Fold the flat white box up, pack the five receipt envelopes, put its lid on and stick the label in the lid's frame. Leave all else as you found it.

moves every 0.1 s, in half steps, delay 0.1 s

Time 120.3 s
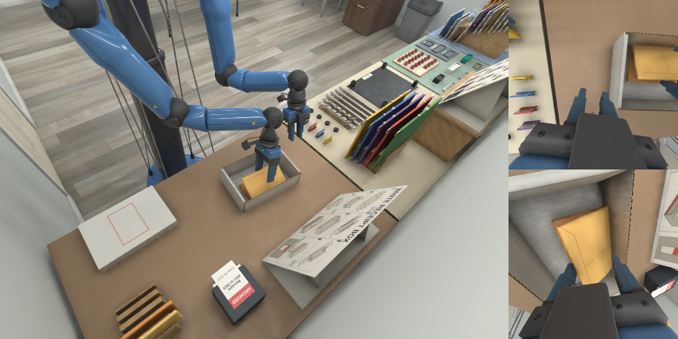C554 R527712392495595469554476419076e450655412 L559698431513595473410500456028e486668486

R493546509513500508500
R497528507
hold
hold
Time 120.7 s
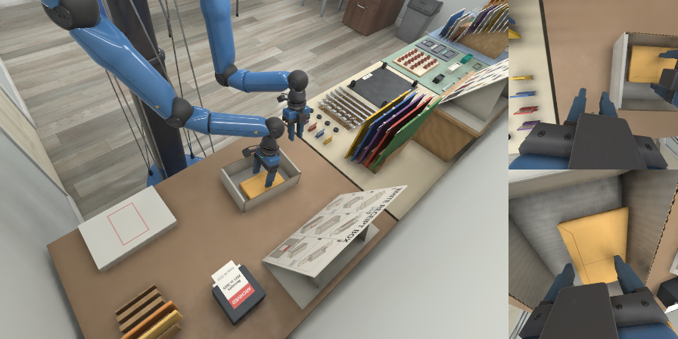C554 R526719393492596475555483418075e452654411 L558698431513595473410500456028e486668486

hold
R500464500500500500488
R500428498500500500474
R494410489
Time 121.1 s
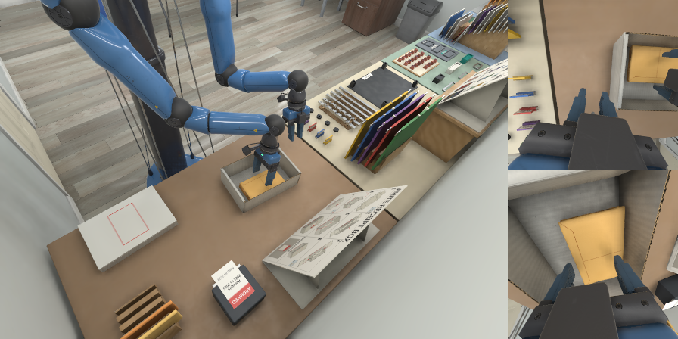C554 R526713393492596475555483418075e451654411 L559698431513595473410500456028e486668486

R484410474500500498470
R472426448499498496500
R459448425499498496483
R451464412499498494500
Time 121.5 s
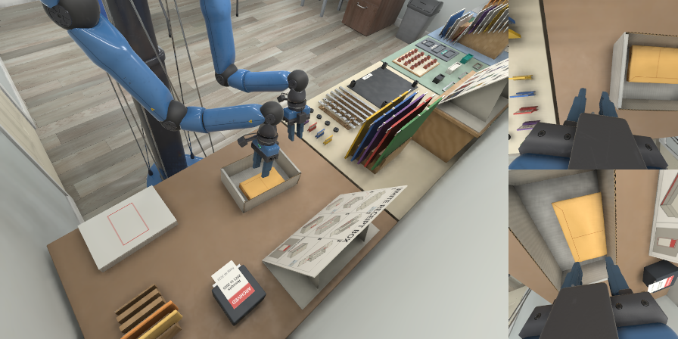C554 R522696385495597475555482419042e448656409 L559698432513595472410500456028e486668486

R450472408499498494497
R450476408497498494500
R450478408495498497497
R448482411496498499500
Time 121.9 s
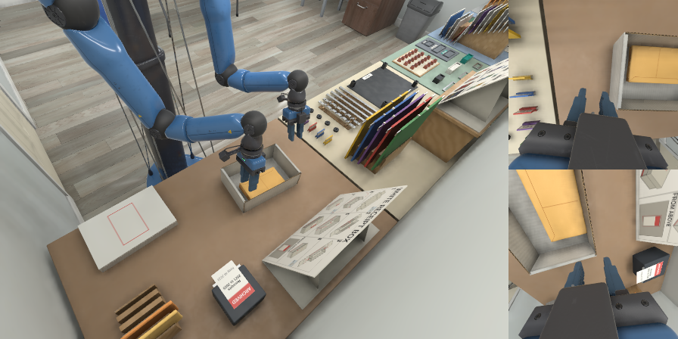C554 R510690363500596473556478420036e438660402 L558698431513595472410500456028e486668486

R448484409498498500496
R448488409498498502500
R448488409499498504497
R446488409501498506500
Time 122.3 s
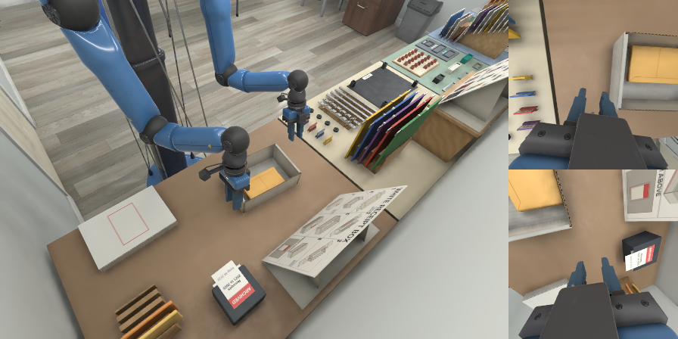C554 R500687346500596473557478421029e435661397 L558698431513595472410500456028e486668486

R446490409501498508497
R446492411501498508500
R446492411503498508497
R446494411503498508500
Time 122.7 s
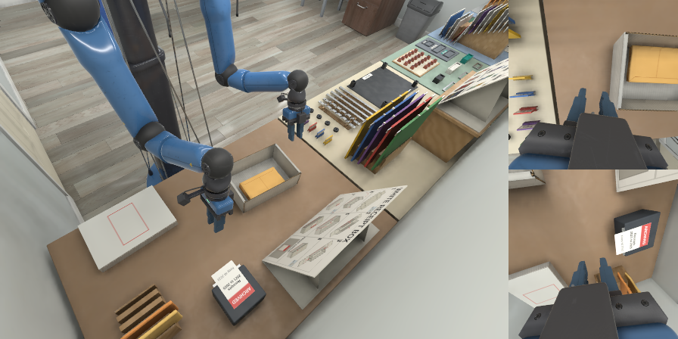C554 R486685323495597475560483422023e433659386 L558698431513595472410500456028e486668486

R446494409503498508500
R446494411505498507500
R446494411507498507497
R446494411507496507500
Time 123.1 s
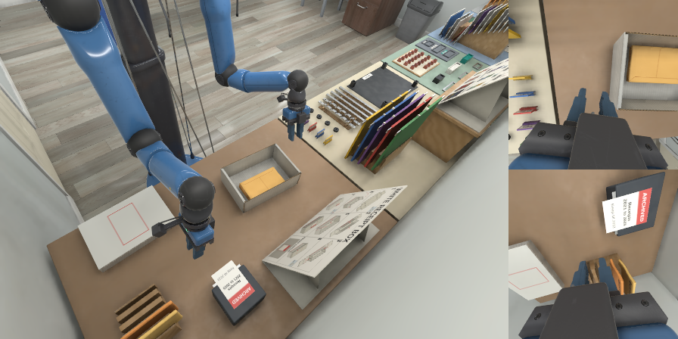C554 R474684303490597480562490422020e433654374 L558698431513595472410500456028e486668486

R446496411507496507500
R446496411507498507500
R446496411505498505500
R446496411503498504500
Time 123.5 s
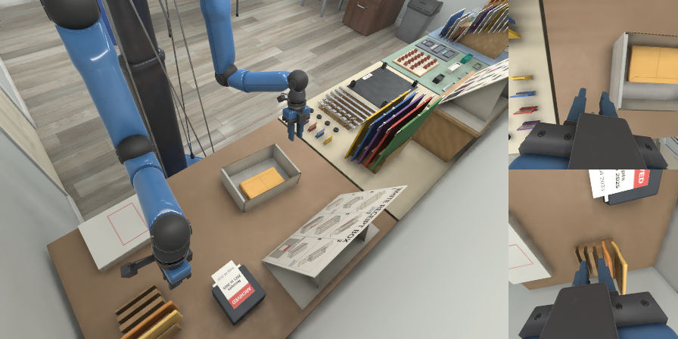C554 R462683283485598485564498423020e433645360 L558698431513595472410500456028e486668486

R449498413502498502500
R453498416502498502500
R459498429
R476498459
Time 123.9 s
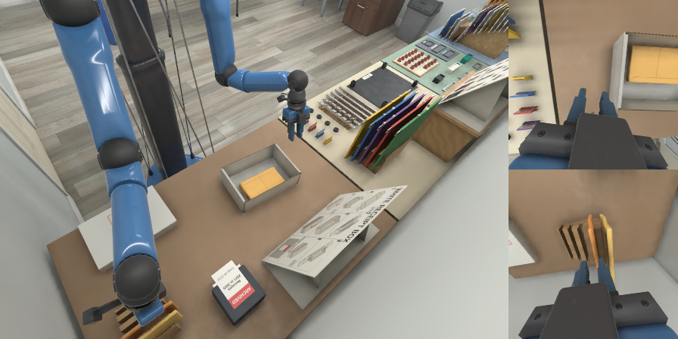C554 R452683266484598487565501424020e430633347 L558698431513595472410500456028e486668486

hold
hold
R502498502
R502502500
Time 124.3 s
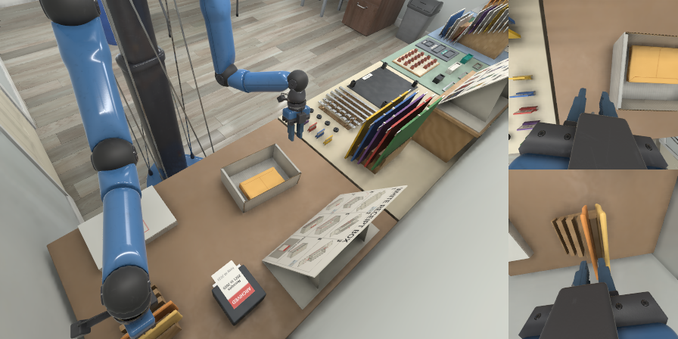C554 R451683264484598487565500424020e430632346 L558698431513595472410500456028e486668486

R502522500
R500542502
R501550504
R500546502
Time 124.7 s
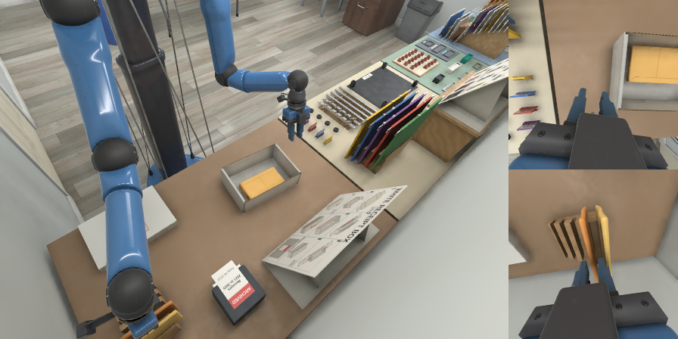C554 R451691264484598487565500424020e430633346 L558698431513595473410500456028e486668486

R500528502
R498516502500500500481
R498516502
hold
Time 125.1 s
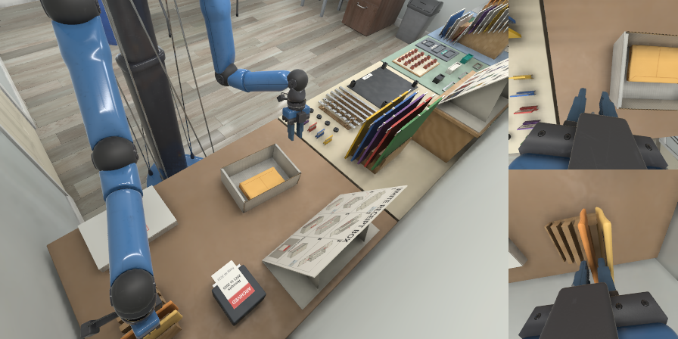C554 R451692264485598485565498424019e430632346 L558698432513595472410500456028e486667486

hold
hold
hold
R500480500
R503446504
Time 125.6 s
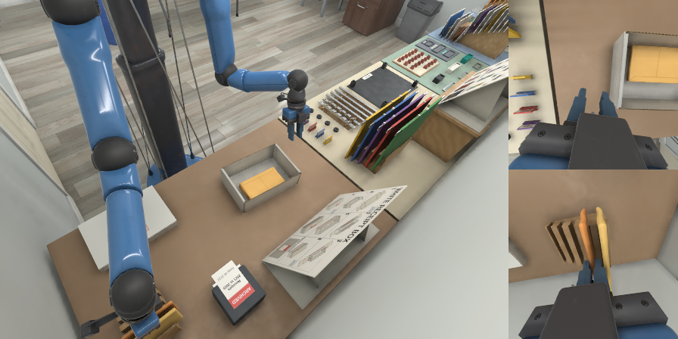C554 R451692264485598486565499424008e430633346 L558698432513595472410500456028e486668486

R513428516
R522436539498500498500
R534460566493502495500
R545488586493502495500
